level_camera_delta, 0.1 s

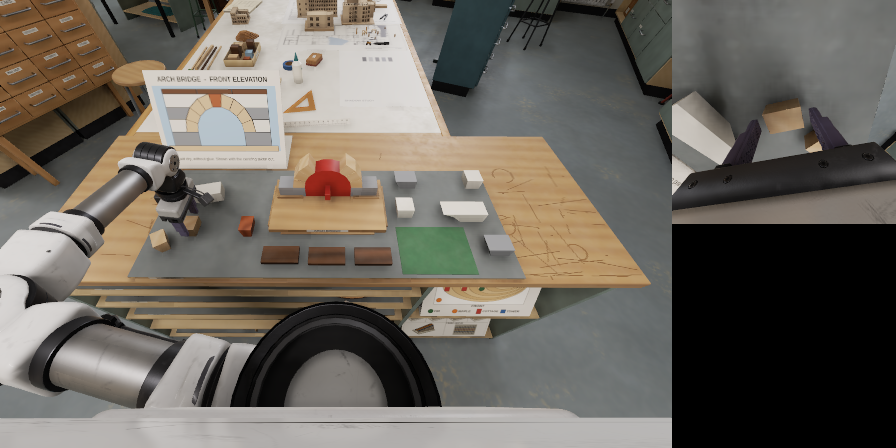R -413 581 418, -17 99 1, -1 0 -100, 68. Base. Head 0 55. Camera 633, 0 82 57, 100 0 0

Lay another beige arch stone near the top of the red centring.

R498519500500500500500 B500500500
